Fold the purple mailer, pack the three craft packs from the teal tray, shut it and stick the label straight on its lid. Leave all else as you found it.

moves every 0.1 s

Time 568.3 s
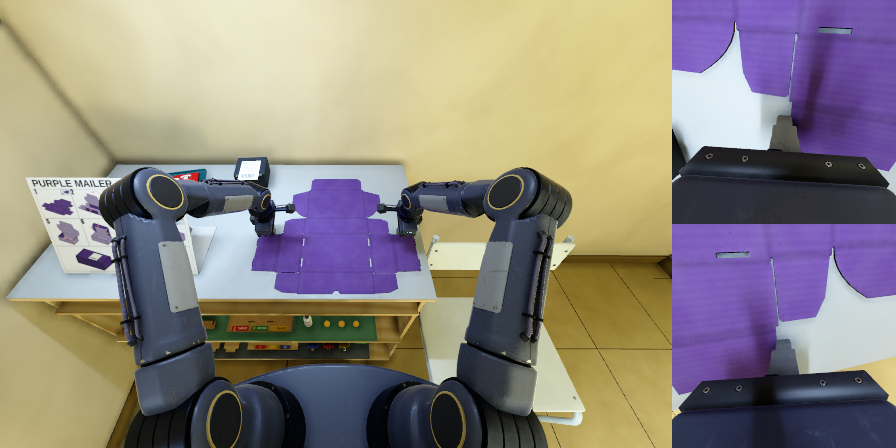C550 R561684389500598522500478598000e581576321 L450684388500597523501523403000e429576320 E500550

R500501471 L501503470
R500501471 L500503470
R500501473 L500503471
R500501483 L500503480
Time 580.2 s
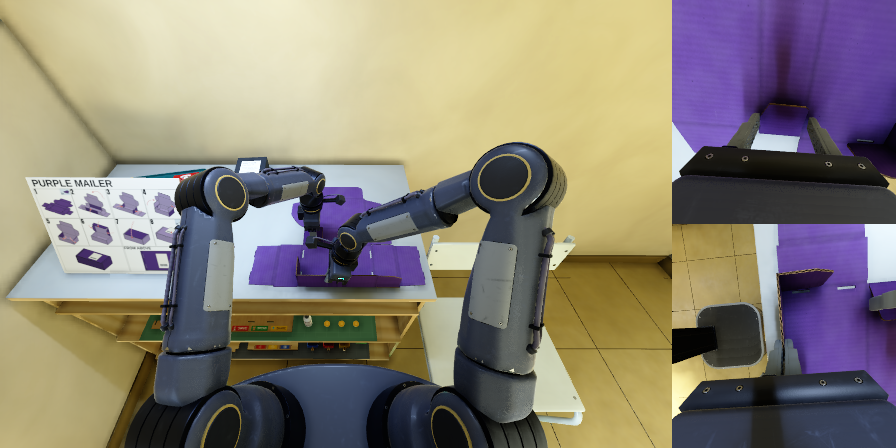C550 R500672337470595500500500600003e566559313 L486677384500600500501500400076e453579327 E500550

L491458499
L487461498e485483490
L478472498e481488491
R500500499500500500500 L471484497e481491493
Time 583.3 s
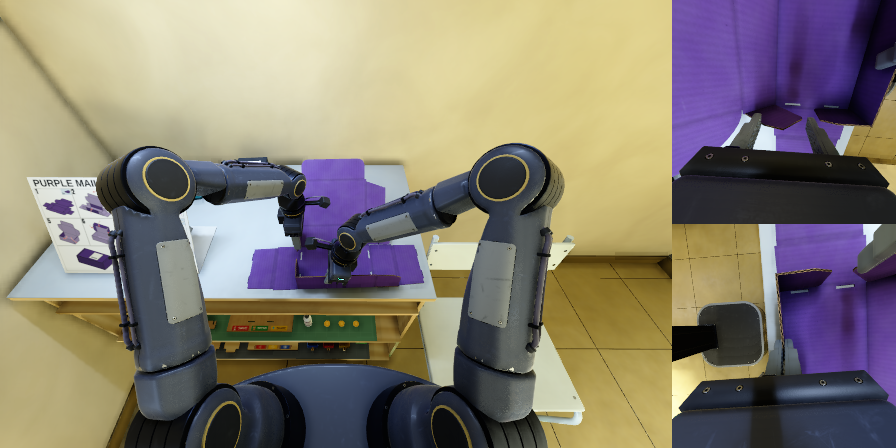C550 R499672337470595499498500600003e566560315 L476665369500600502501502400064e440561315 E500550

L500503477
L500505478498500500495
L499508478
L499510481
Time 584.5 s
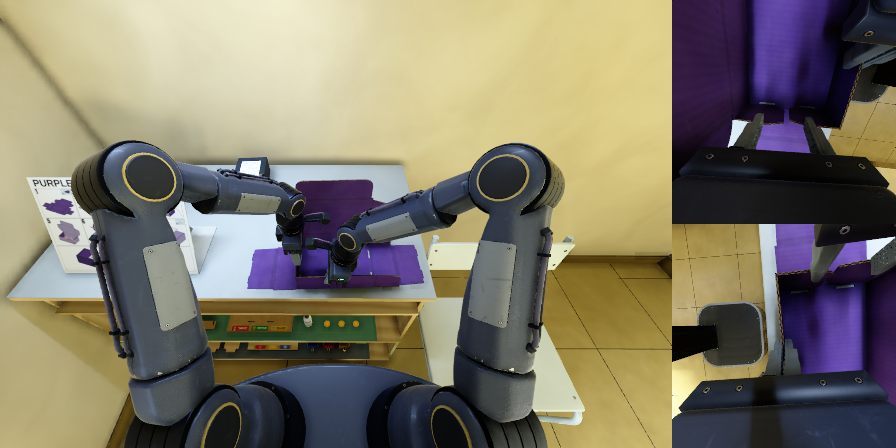C550 R499672337470595499498500600003e566560315 L477667356500600502504502400058e440556310 E500550

R500500498 L500512492
hold
hold
L499511493498500500500
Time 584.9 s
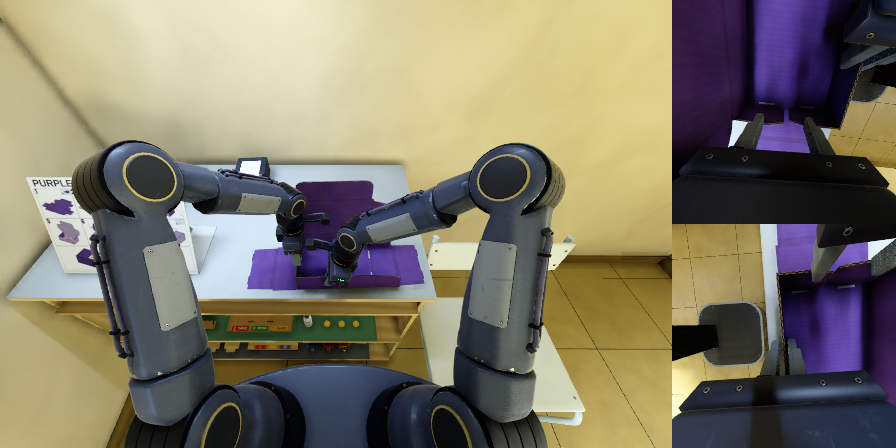C550 R499672336470595499497500600018e566560314 L477667356500600502504502400058e440556310 E500550

hold
R501495500
R508478499
R518464499500502500482
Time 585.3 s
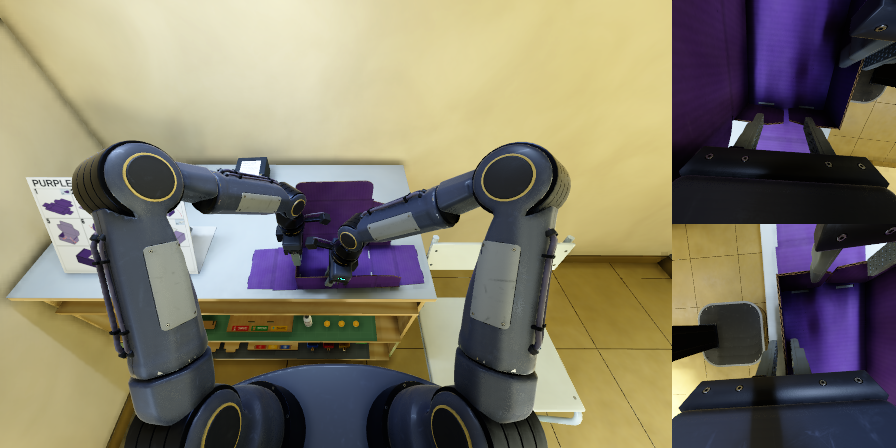C550 R500669336470595499498500600019e568558312 L477667356500600501504501400058e440556310 E500550

R534470497498507499500
R546488494496512497500
R553498493496515496500
R553501493496515496500
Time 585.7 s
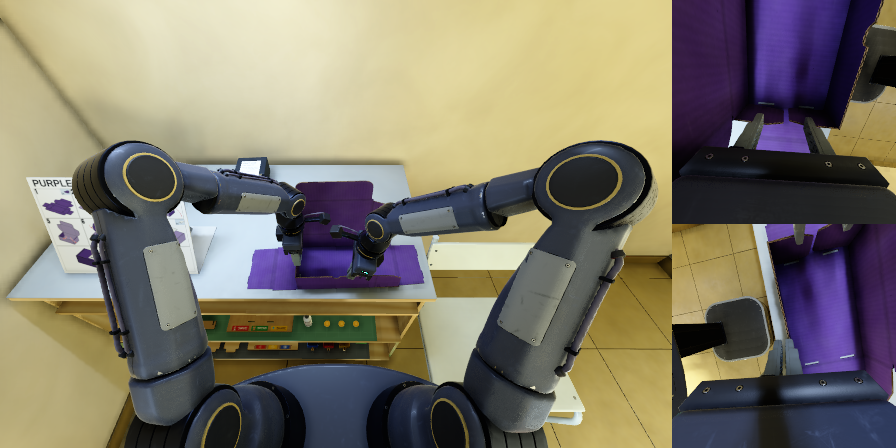C550 R518661335473596500513504599000e580550301 L477667356500600501504501400058e440556310 E500550

R553502493495515497500
R552503493495516497500
R548508493495517497500
R538516495496516498500
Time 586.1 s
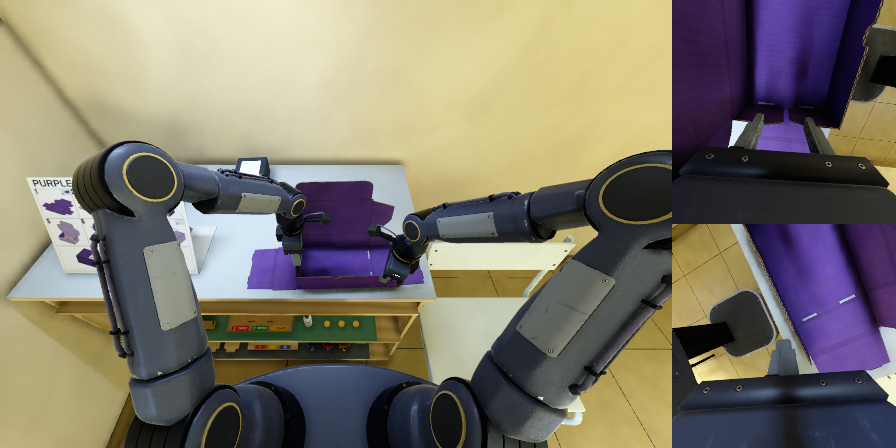C550 R539663332477597499536509593000e588548293 L477667356500600501504501400058e440556310 E500550

R523527499496517500500
R510532505495517502500
R502522520495517502500
R497509533496517502500
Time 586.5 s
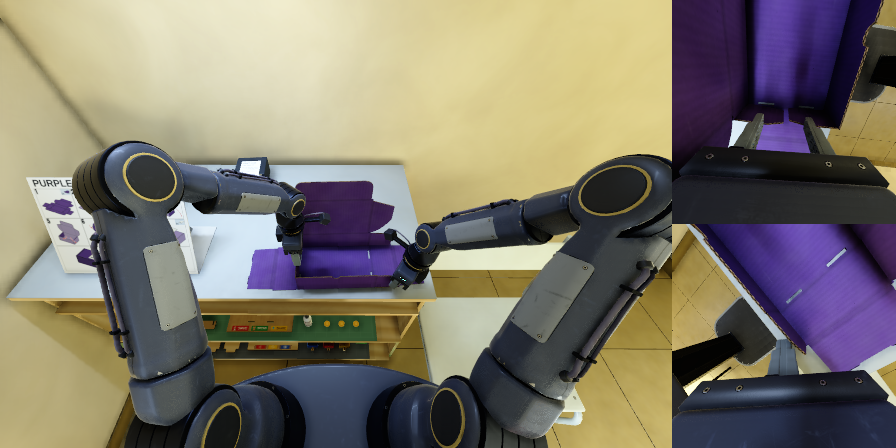C550 R546674336475597498557516580000e590554300 L477667356500600501504501400058e440556310 E500550

R486501537496517503500
R474500532495517503500
R464499520495517504500
R459499506495517505500
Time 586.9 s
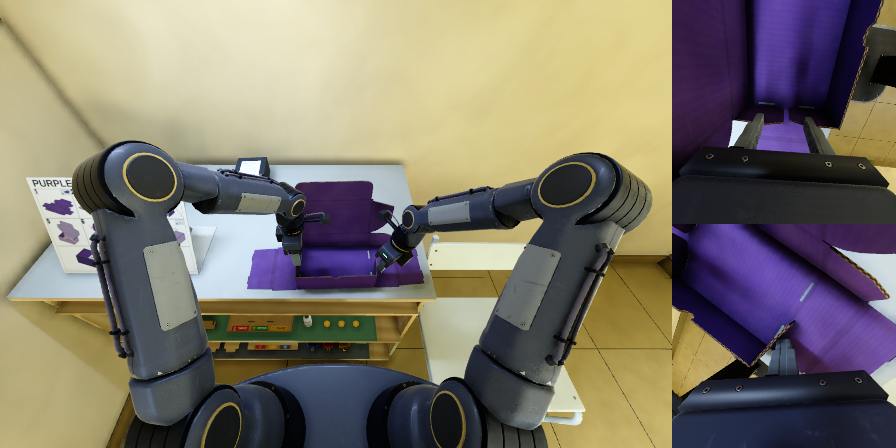C550 R536674348470595498574525562000e584559308 L477667356500600501504501400058e440556310 E500550

R459499489495516506500
R464499478495515506500
R478499483497509504500
R493497494499504502500
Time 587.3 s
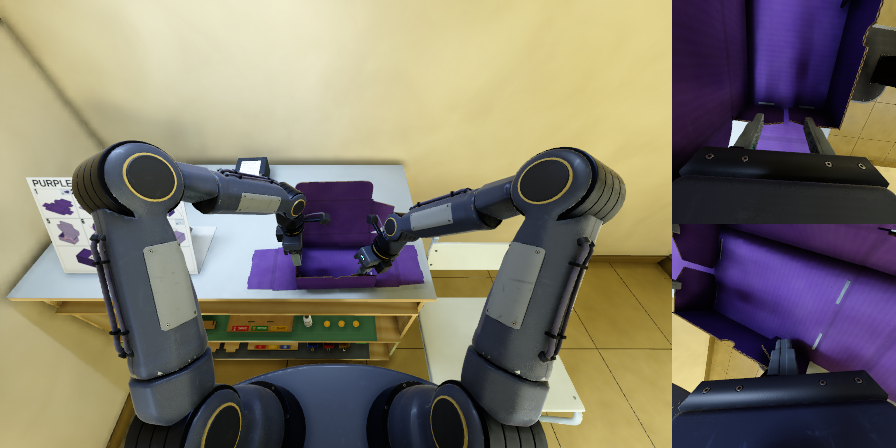C550 R522674343463593498583534544000e579558310 L477667356500600501504501400058e440556310 E500550

R510487508497507505500
R524478518494512508500
R534480526493513510500
R539487529493512511500
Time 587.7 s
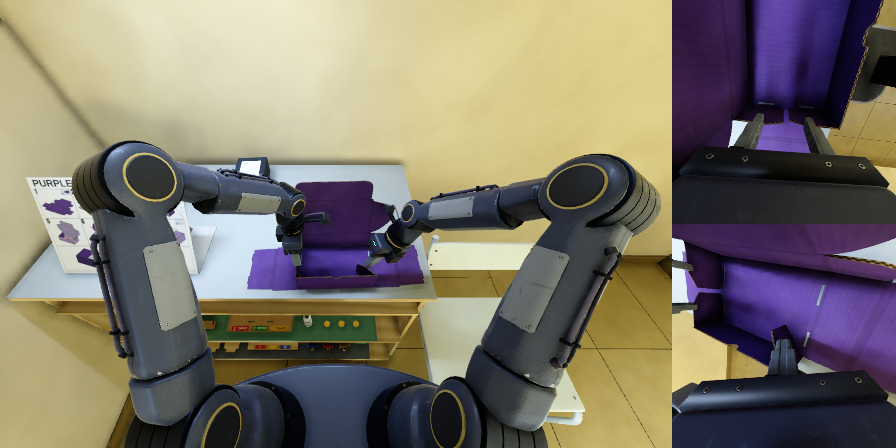C550 R530668350454589498585544530000e589559306 L477667356500600501504501400058e440556310 E500550

R543497530492511511500
R544504529493509511500
R545507530493509511500
R544508531494509511500
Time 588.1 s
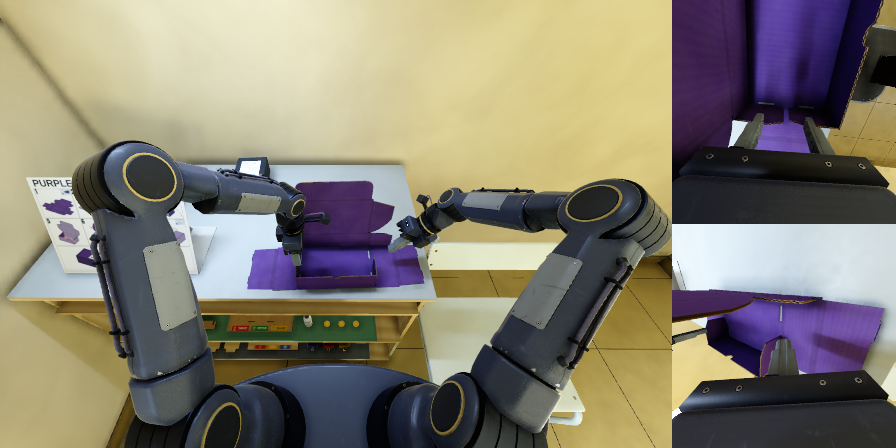C550 R549668363440580497579560512000e602571307 L477667356500600501504501400058e440556310 E500550

R533508536495507510500
R520509541497504508500
R503509544499502507500
R489509539500502505500
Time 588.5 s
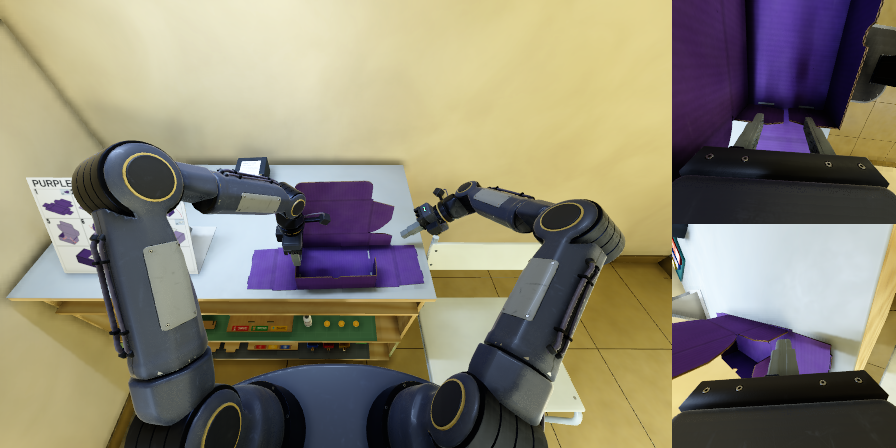C550 R559672379430571497571570503000e604588315 L476667356500600501504501400058e440556310 E500550

R472507520501502504500
R461504498503502503500
R467501477505504503500
R481500464506507504500e526482474
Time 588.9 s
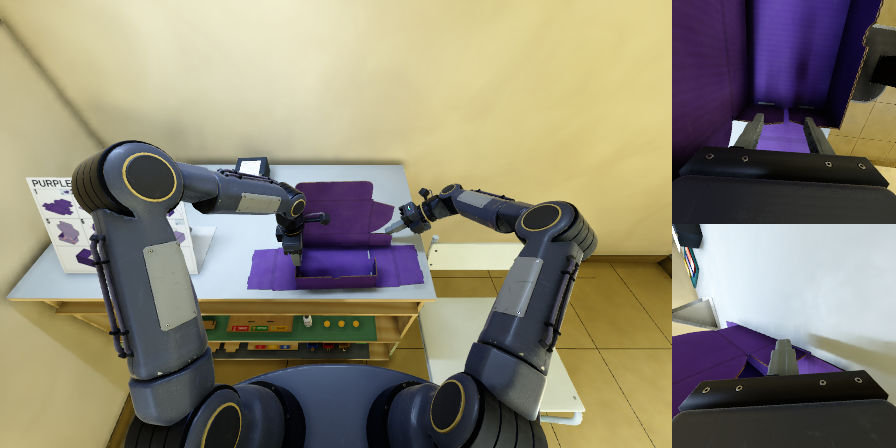C550 R547674383426567500567574503000e602590316 L477667356500600501504501400058e440556309 E500550

R486500457507508501500e526479470
R479499457507508496500e516475474
R466499468508507492500e497473488 L499511494
R456499483508507490500e481476503
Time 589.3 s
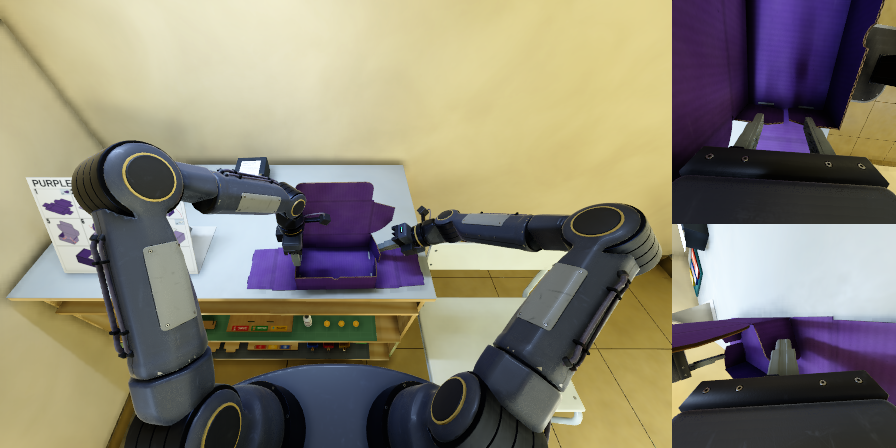C550 R537674365430569518570571503000e608580307 L477667356500600501504501400058e440556310 E500550

R454499505509508490500
R458499520511509491500
R473499517508507495500
R492496505503502499500
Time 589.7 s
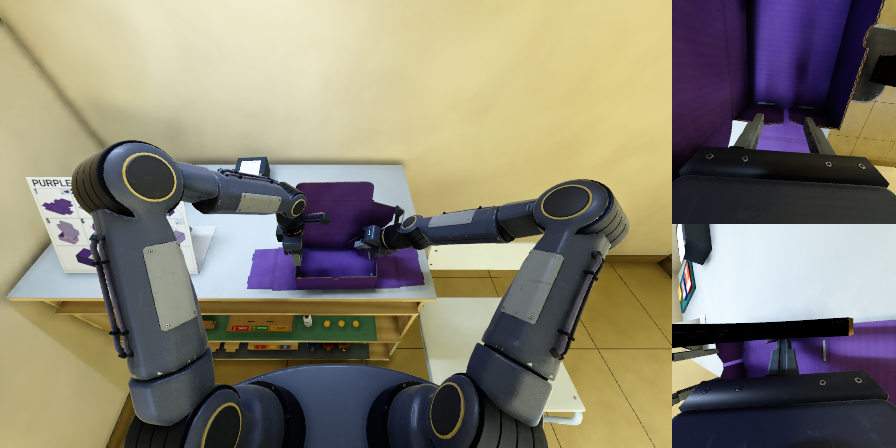C550 R522674369440573533578562503000e597575313 L477667356500600501504501400058e440556310 E500550

R514482494497497503500
R528467487493494505500
R537462484491493506500
R541464484491492507500 L498511494499500500503
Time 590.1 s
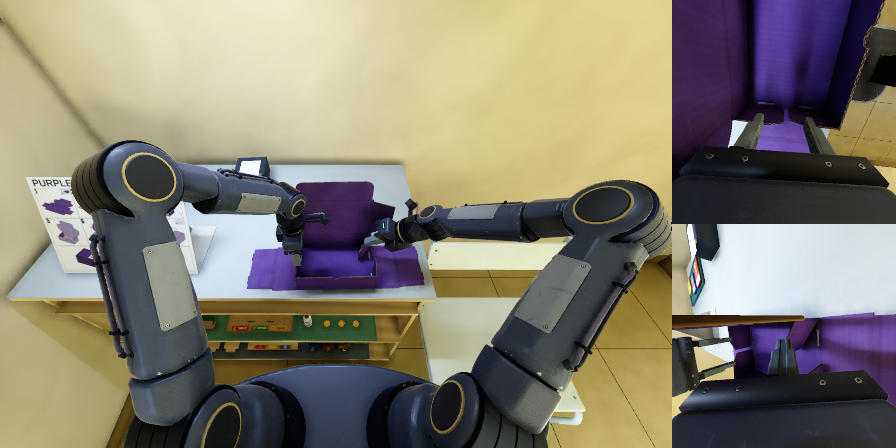C550 R531663365435572525575567503000e602568304 L477667356500600501504501400058e440556310 E500550

R547475487491491507500 L494509494
R552486490492491506500 L490507494499500500507
R556492491492492505500 L487507494
R555497492493493505500 L487508495
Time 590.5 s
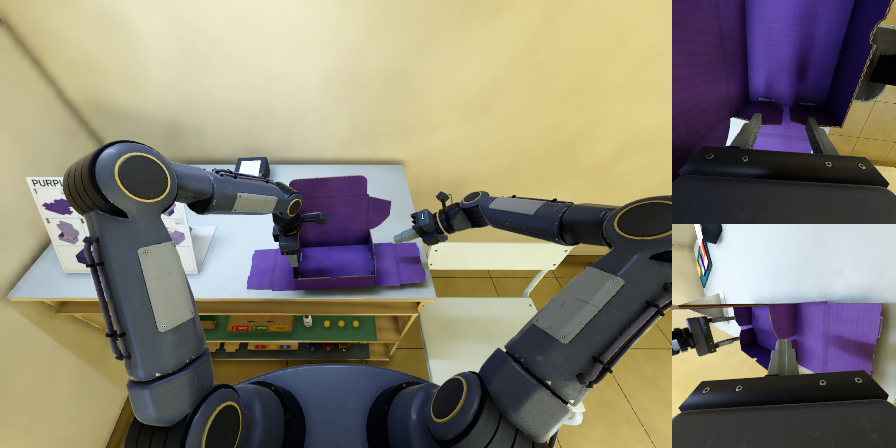C550 R549656361428568510569573503000e610568296 L475667355500600501504501400064e438555309 E500550

R553506492494493504500 L488508495
R550516493494494504500 L489507495
R542529494
R532539495 L496505496
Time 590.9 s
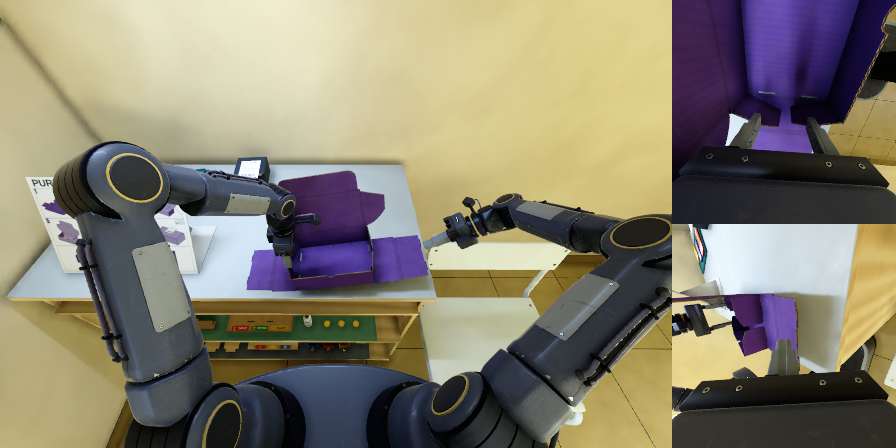C550 R573662358423564498564577502000e616578297 L471667355500600501504501400065e436555308 E500550

R517528496500499500500
hold
R499500499
hold
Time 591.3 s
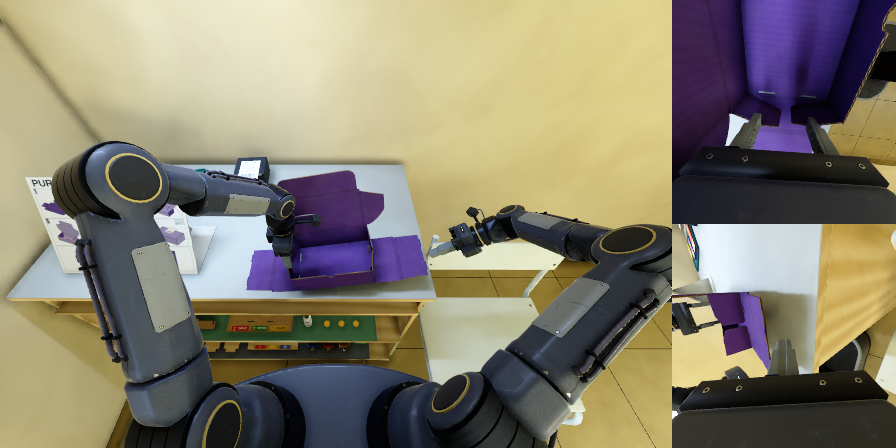C550 R577670358423564497563577503000e618583298 L471667355500600501504501400065e436555308 E500550

hold
hold
R499499500
R499498500
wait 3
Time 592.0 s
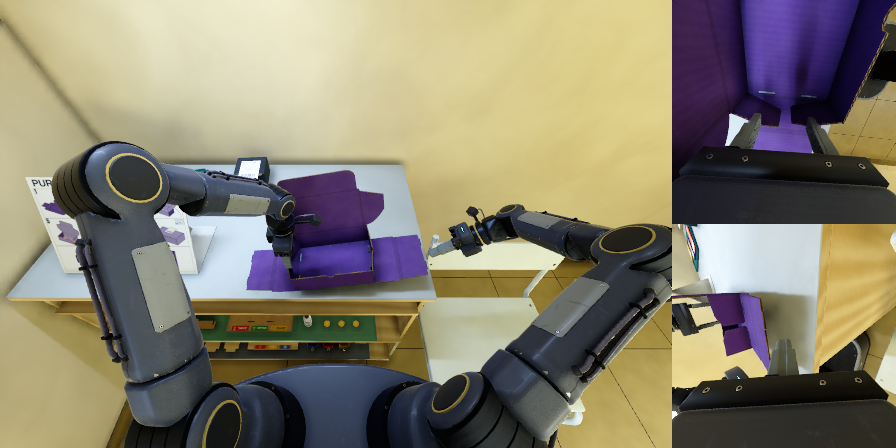C550 R577669358423564497564577503000e618583298 L471667355500600501503501400065e436555308 E500550

R498513498
R497526497
R491523497500501500500
R483511498
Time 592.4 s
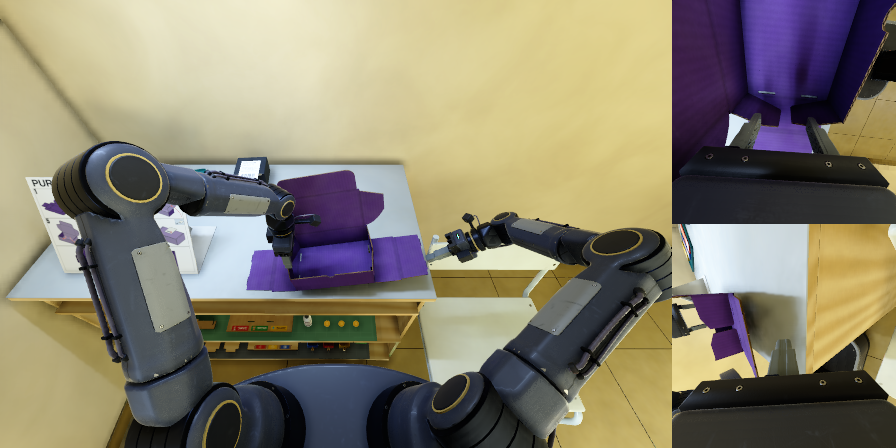C550 R576677357423564497564577502000e619588300 L470667355500600501503501400065e436555308 E500550

R478503498 L498505497499499500500
R478498498500500500530 L499505497499499500497
R481487498 L504506496
R484477499500500500540 L511507496499500500500
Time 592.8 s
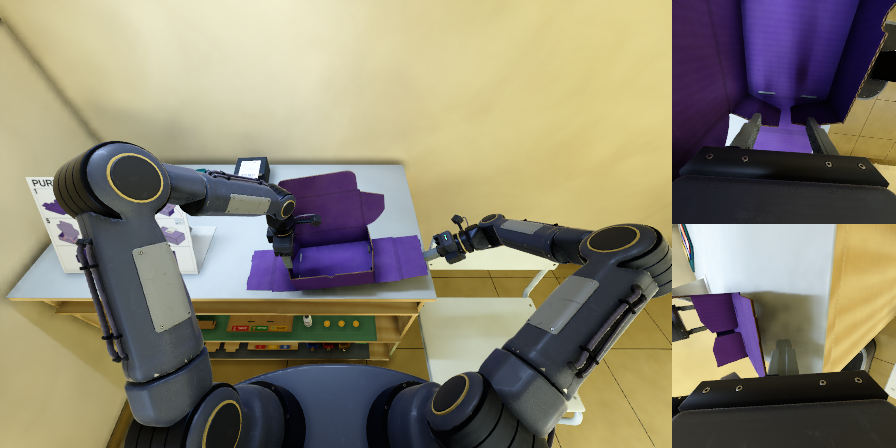C550 R568677357423564498564577502000e617585301 L471667355500600501504501400065e437555308 E500550

R484473499500500501540 L514507496499500500496
R480475499500500503540 L516507497
R476481499500500505540 L514508497499500499503
R471488499500500507527 L511509497
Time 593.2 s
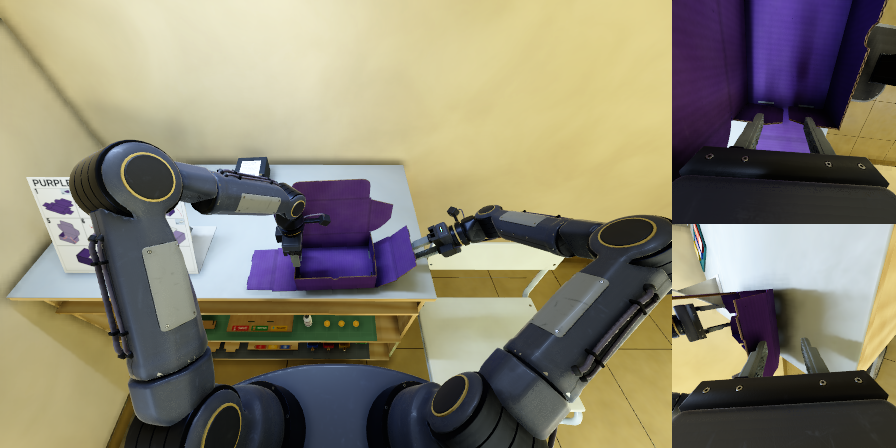C550 R560666357421561498561579502055e615580300 L477667355499600501504501400058e440556310 E500550

R468491499 L507509497
R469493498
R469496498
R469500498
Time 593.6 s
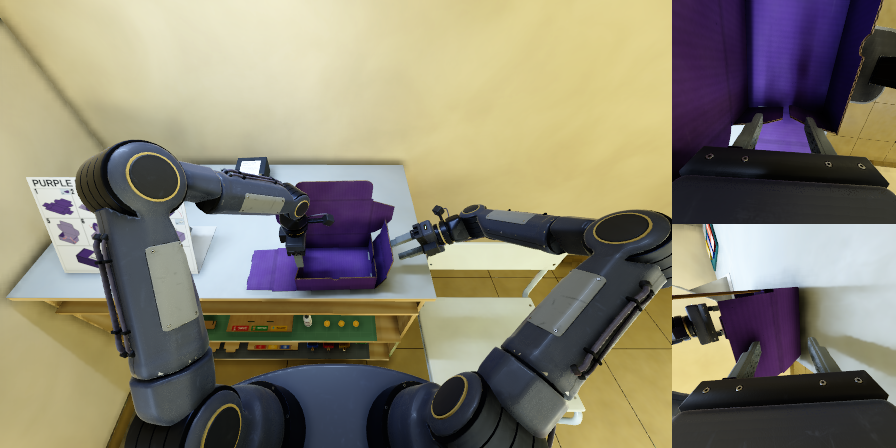C550 R547664357418557498557582502068e613579302 L479667355500600501504501400060e441556310 E500550

R470503499500499499500
R471505498500500497494
R471503498500500491500
R472500498500500485500
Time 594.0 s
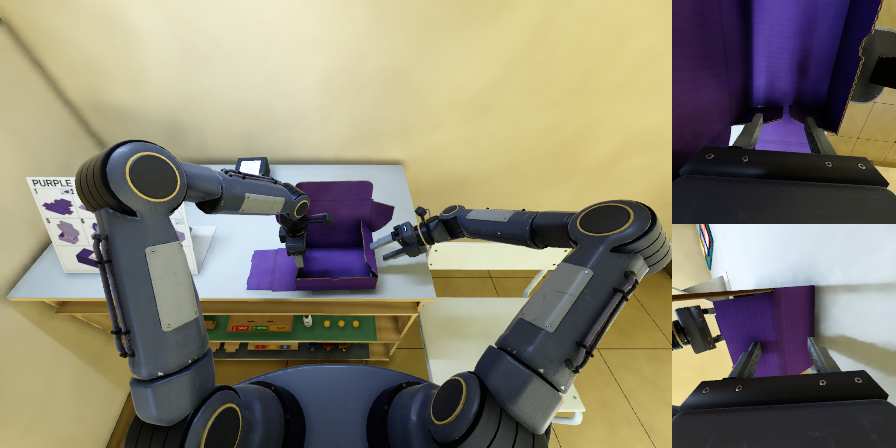C550 R536665356420560498560580501068e607577306 L479667355500600501504501400060e441556310 E500550

R478499499501499482500
R486502499501499481489
R493504499501500480500
R495505499500500480500
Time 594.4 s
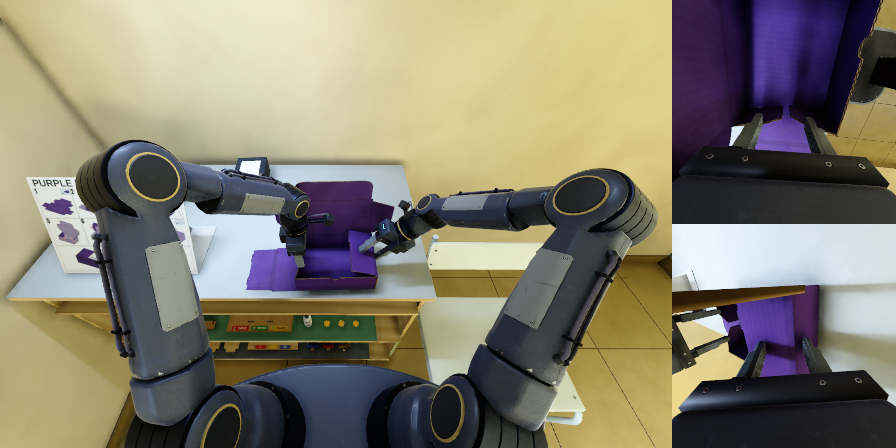C550 R529666356440580498580560503052e592565309 L479667355500600501504501400060e441556310 E500550

R495506499500500479500
R496507499501500480500
R497507499501500480500
R499508499501500480490
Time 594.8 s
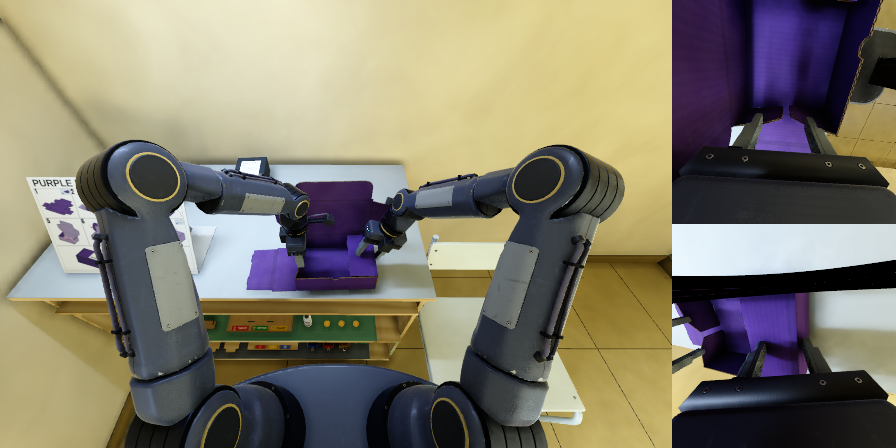C550 R528668356466594499594534503052e574556310 L479667355500600501504501400060e441556310 E500550

R500509499500500480500 L497509497
R501509500500500481484
R503512500501500483500
R500517500501499487500
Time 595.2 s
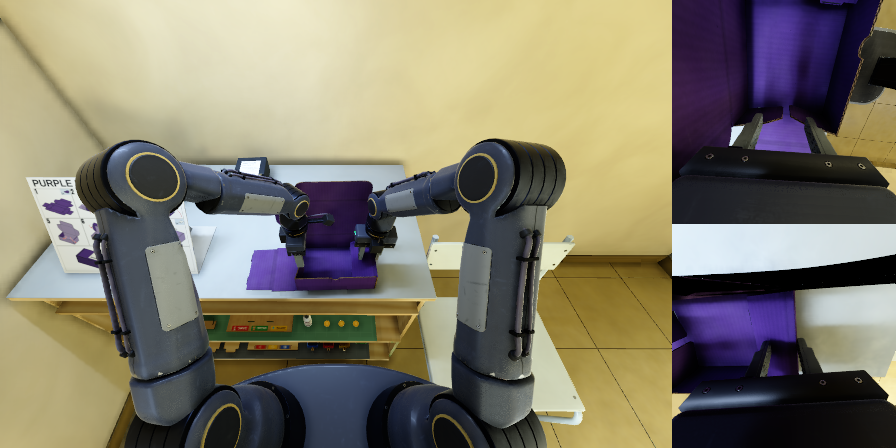C550 R529671356491600499600509503038e556554310 L479667355500600501504501400060e441556310 E500550

R501521499500499493497
R502522499
R501520499
R501516499500500500465
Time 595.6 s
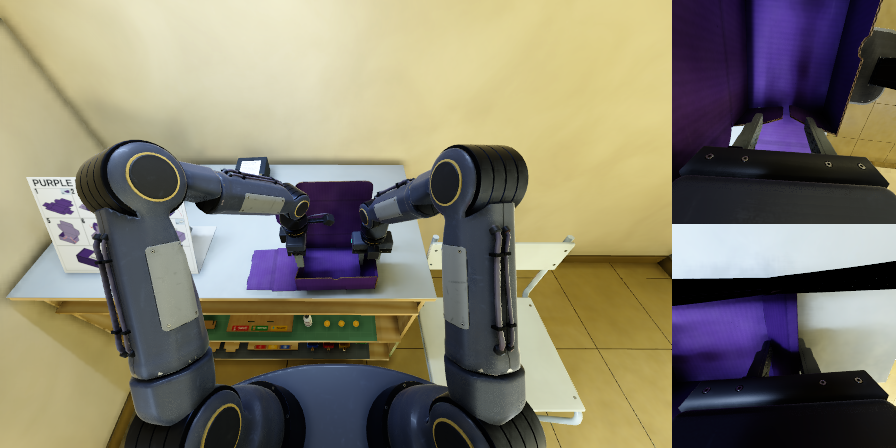C550 R530679356500600500600500504034e551558314 L479667355500600501504501400060e441556310 E500550

R503510499
R503508499
R506508499
R507508499
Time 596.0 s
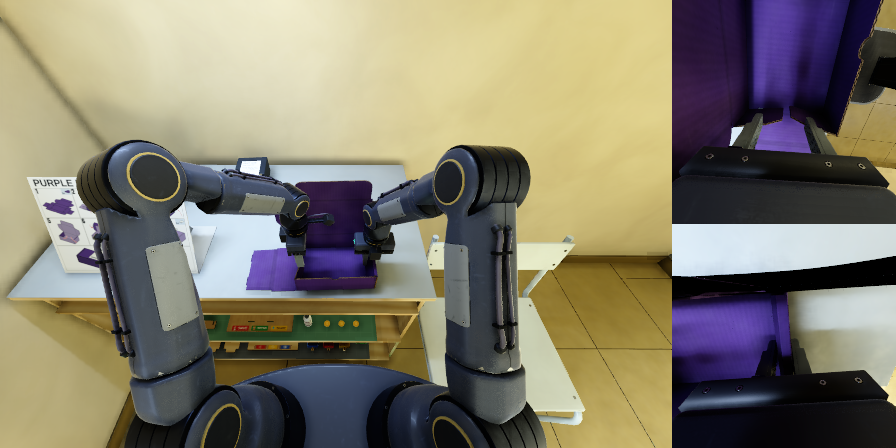C550 R532680357498600500600502504017e553558315 L479667355500600501504501400060e441556311 E500550

hold
hold
hold
hold
R502512498
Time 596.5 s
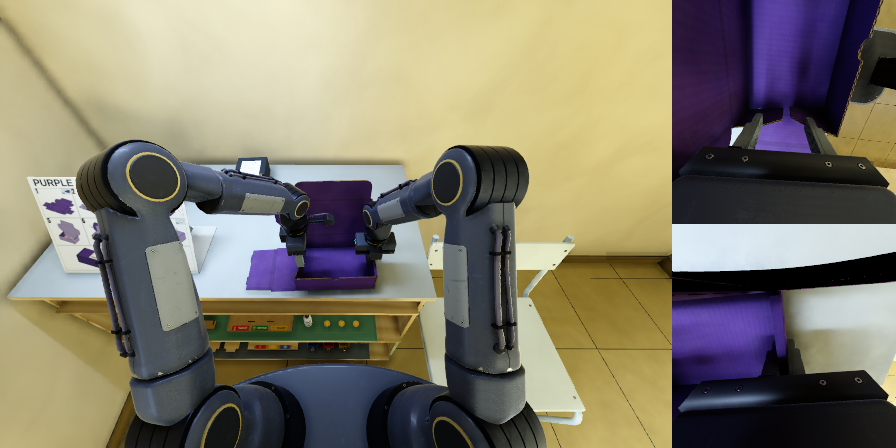C550 R533680357500600500600500503009e552558314 L479667355500600501504501400060e442556310 E500550

R502516498
R502521498
R502524498
R502525498
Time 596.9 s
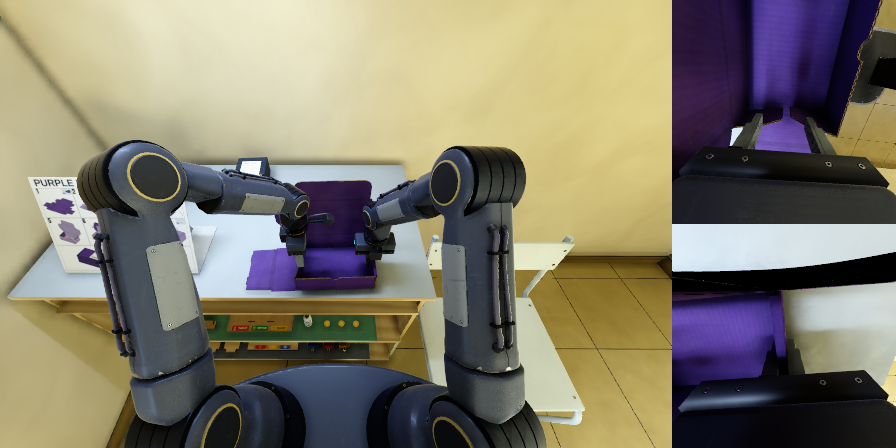C550 R533680357500600500600500504008e552559315 L479667356501600501504501400060e442556311 E500550

hold
hold
hold
R501512498 L493498497498494497460
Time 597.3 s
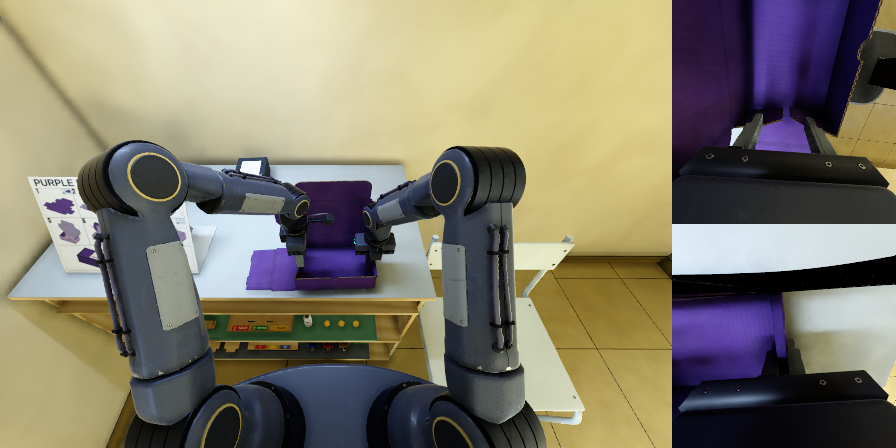C550 R533681358500600501600500504009e552559316 L479667356501600501504501400060e442556311 E500550

R499503498 L488487496498487492500
R499501498500500500500 L486478496499484489500
R499501499 L488474496499484490460
R500500501500497502500 L487481494497484490460
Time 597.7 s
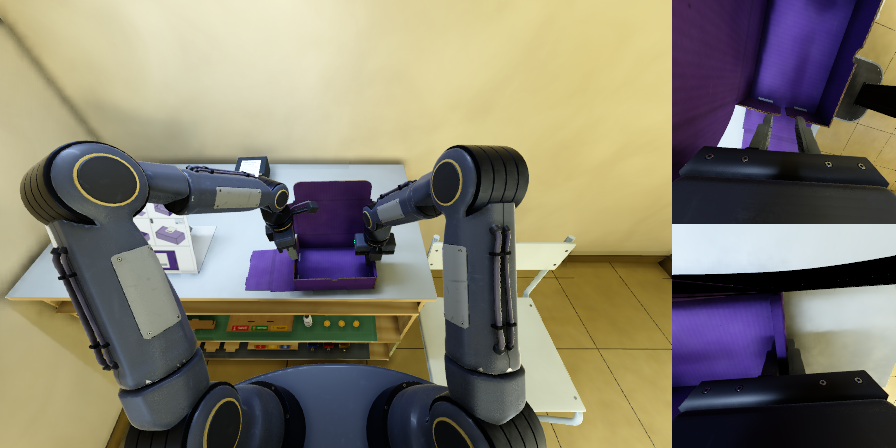C550 R533680356500600501600500504009e552558313 L475661353512599500522498402032e432552302 E500550

R501499505499494505500 L486489494495484491500
R501499508499492507500 L485498494494484491500
R501499508500492507500 L486502493493484491500
R500499507500492507500 L486504492493485492500
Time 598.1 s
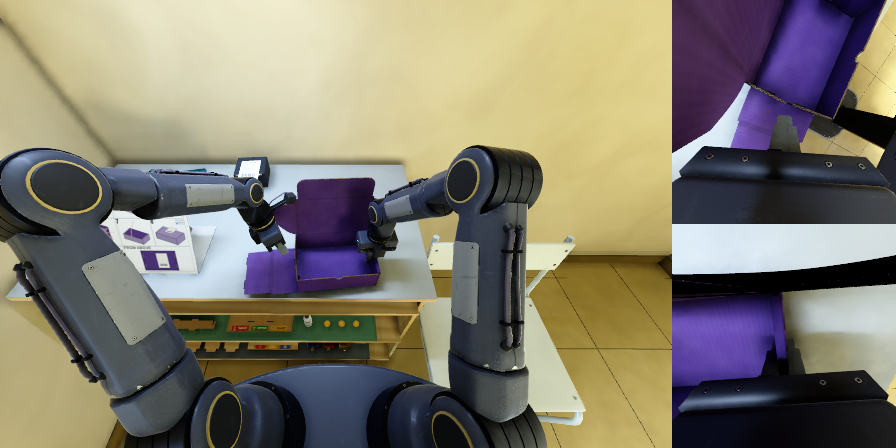C550 R533680359492600499599508514009e559560315 L468657351527596497545485412000e424552298 E500550

R499499506499493506500 L485504492493485492500
R500500504499496504500 L485504492493484492500
L485504492492484492500
R500500499 L485504493492484492500
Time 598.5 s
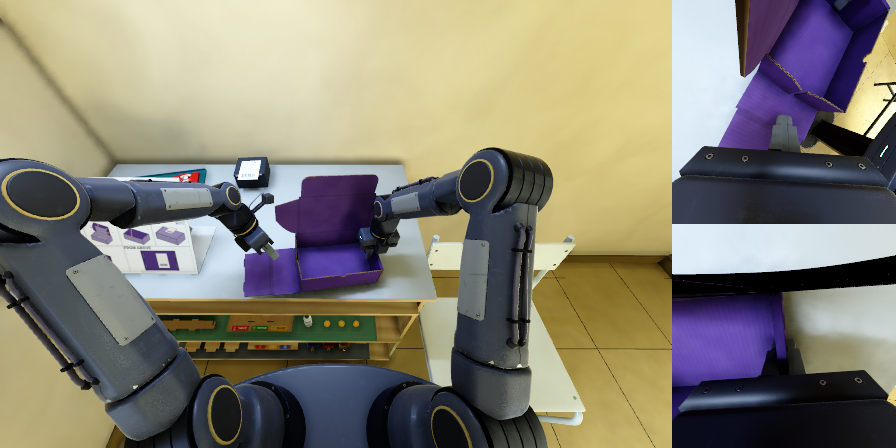C550 R532680361487599498597514520009e564562317 L463659348537593495559472425000e418554295 E500550

L485504493493484491500
L485504493493485492500
L485504493493485492500
L485503494493484492500
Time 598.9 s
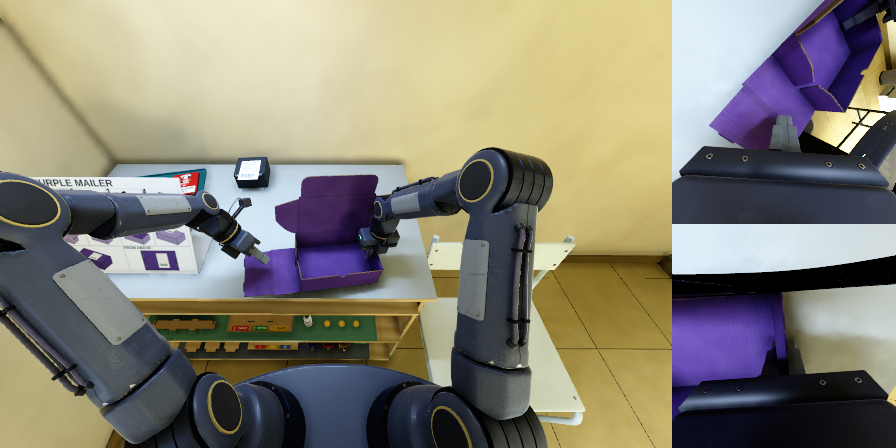C550 R532680361487599498597514520009e564562317 L455661345551586495571455446000e411556293 E500550

L485503494493484492500
L484503494493484492500
L485503494493485492500
L485503494493485492500
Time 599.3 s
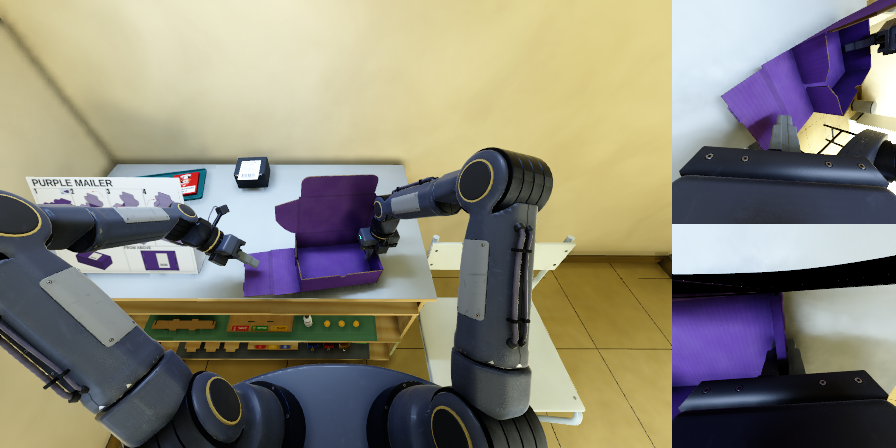C550 R532680361487599498597514520009e564562317 L450662343560580499575443466000e405559290 E500550

L485503494493484492500
L485503494493484492500
L485503494493484492500
L484503494493484492500
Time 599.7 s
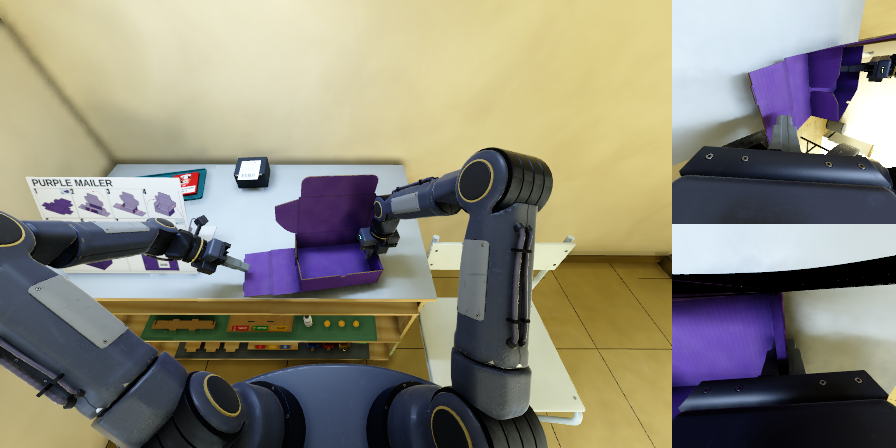C550 R532680361487599498597513520009e564562317 L442663341570571508572431493000e400561286 E500550

L484505494493485492500
L484515495494487493500
L486526496496490495500
L494530497498495497500
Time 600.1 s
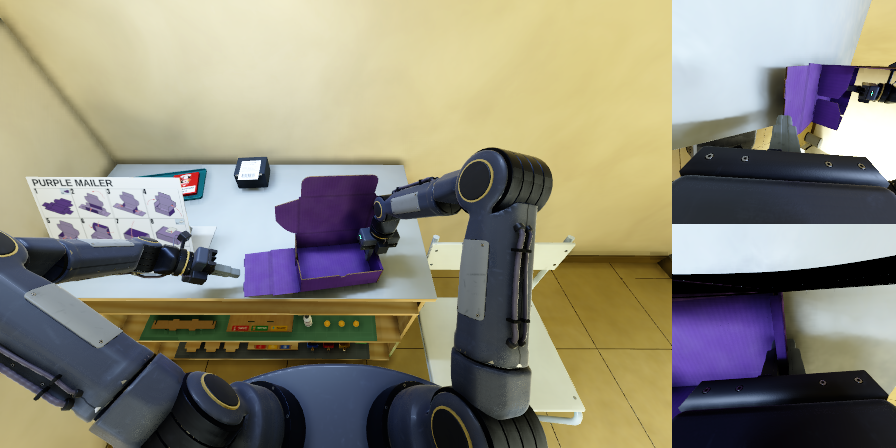C550 R532680361487599498597513520009e564562317 L435670339574565516564424512000e394568285 E500550

L505526500
L516516502
L522505503
L517500502
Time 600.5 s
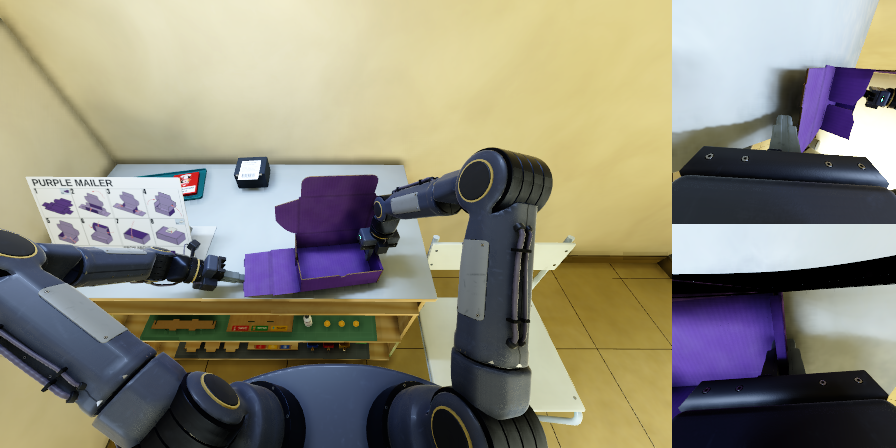C550 R533680361487599498597513520009e564562317 L439677340575564516563423514000e393574289 E500550

hold
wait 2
L501499499
hold
R502500498 L502499499
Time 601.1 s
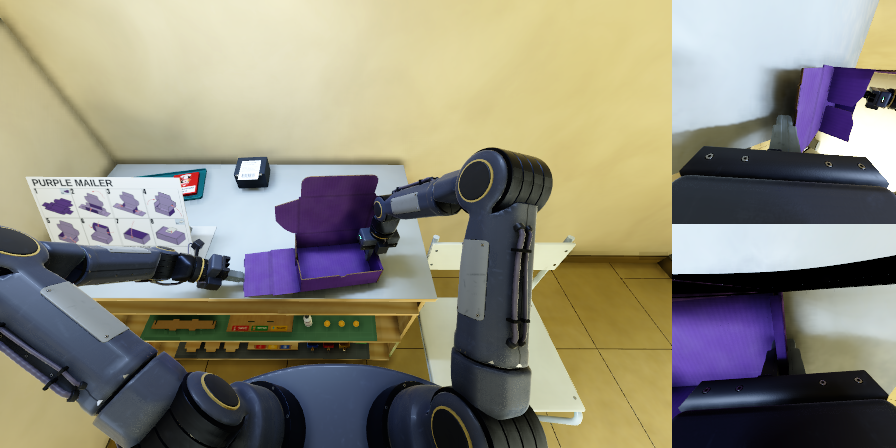C550 R533680361487599498597513520009e564562317 L442677341575564516563423514000e393573289 E500550

hold
hold
hold
R501500499500500498500 L507488501500500500530
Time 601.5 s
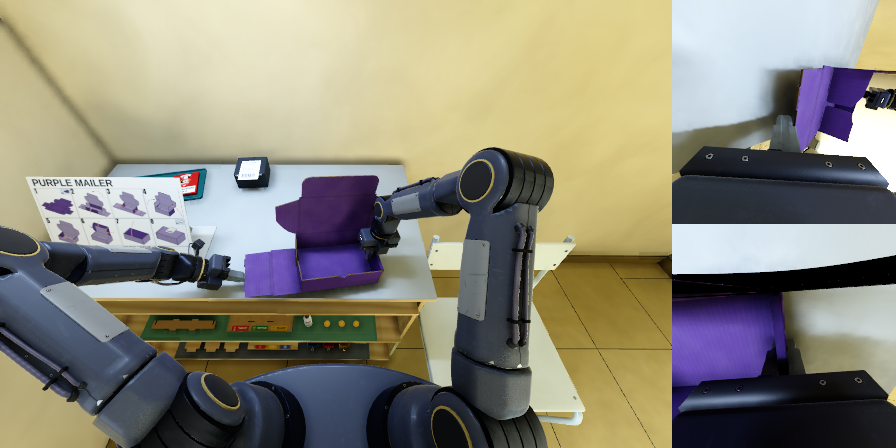C550 R533680361487599498597513520009e564562317 L442677341575564516563423514000e393573289 E500550

R500500499501500495500 L513478502500500500540
R500500499501499494500 L518473503501500499540
R499500498501499494500 L521476503501500497540
R499501498501500494500 L525482504501500494540
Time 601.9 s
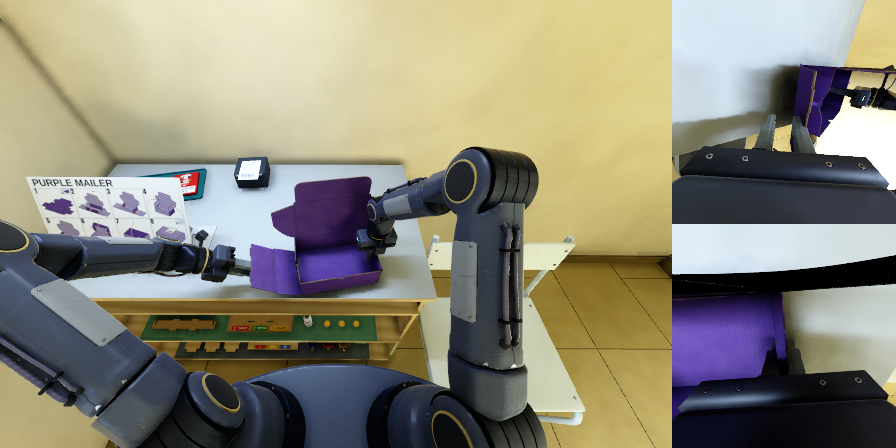C550 R533680361496600500598504520009e558561316 L450667342577562517561422513031e396567287 E500550

R498502498501500495500 L530488505501500493540
R499502499501500497500 L530493506501500495530
L531493506
L530496505
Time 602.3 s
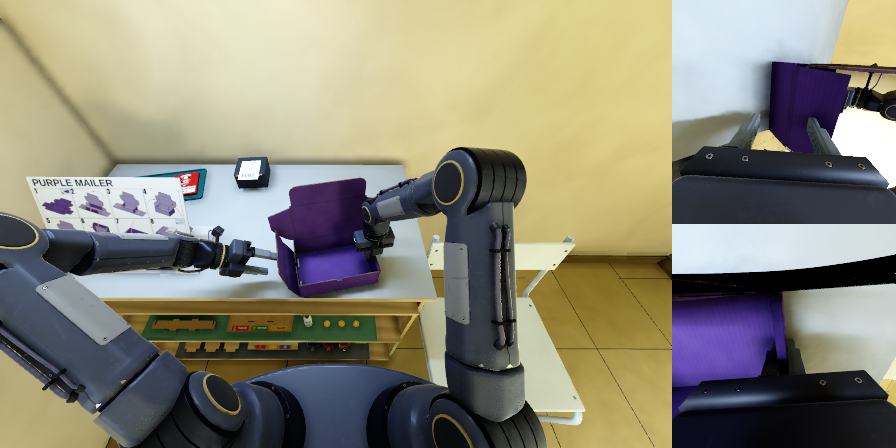C550 R533681361500600501598500520009e554561316 L462664345580557517556418512068e397568290 E500550

R500502499500499500500 L530500505
L529504505500500502500
L530505506499500504494
L528502505498500509500
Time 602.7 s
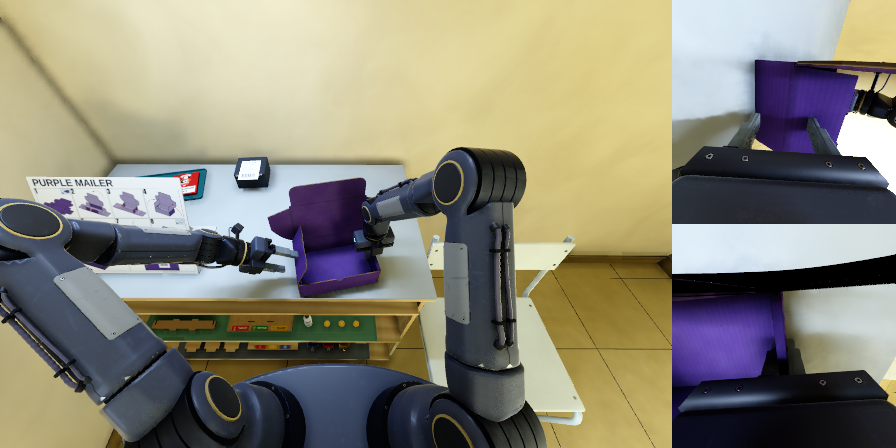C550 R533681361500600501598500521009e554561316 L474665348578561517559420513068e401569296 E500550

L527499505497500514500
L521500503497500518500
L513502501496500519490
L507503500496500520500
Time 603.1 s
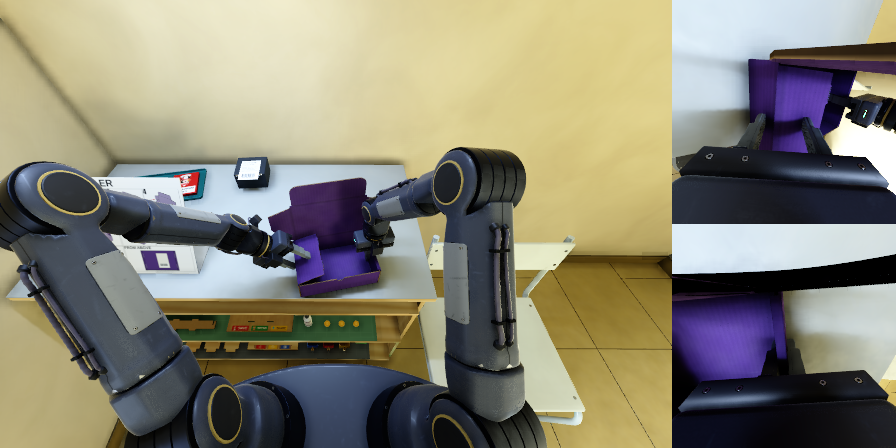C550 R533681361500600501598500521009e554561316 L481666349560579513577439517052e418559301 E500550

L505504500496500520500
L504505500496500519500
L503506500496500519500
L502507500496500519500
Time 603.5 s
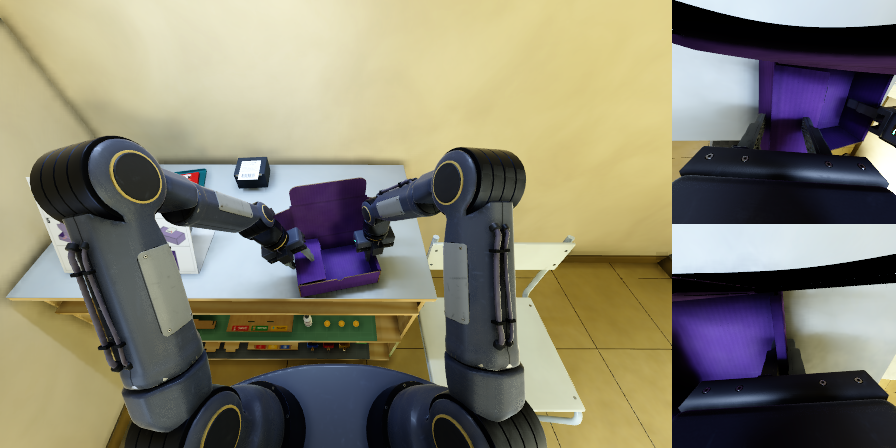C550 R533681361500600501598500521009e554561316 L481668349539592508590460520052e440550303 E500550

L501508500496500519490
L500509499496500519500
L499509499497500519484
L498513499497500517500
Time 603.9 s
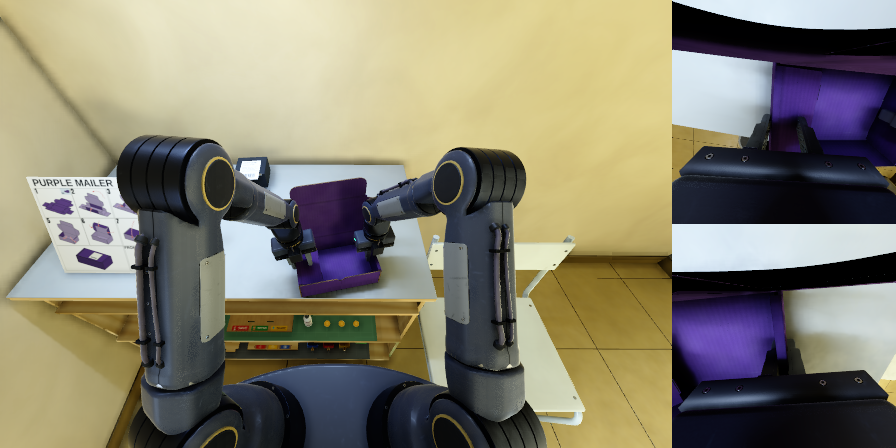C550 R533681361500600501598499521009e554561316 L480671349512599502597488522037e463549303 E500550

L499518500498500513500
L498521499499500506500
L497522499
L497520498500500499500
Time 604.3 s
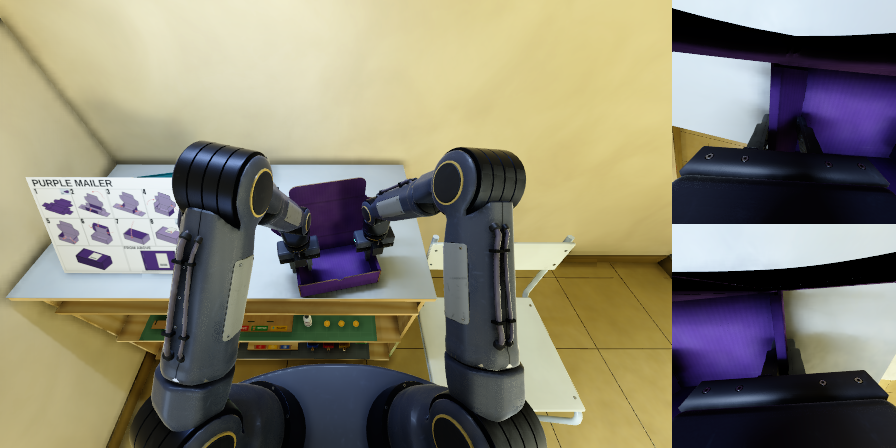C550 R532681361500600501598500521009e553561316 L479679349500600500598500521036e472553306 E500550

L498515498500500499464
L496508498
L494503498500500500500
L493500498
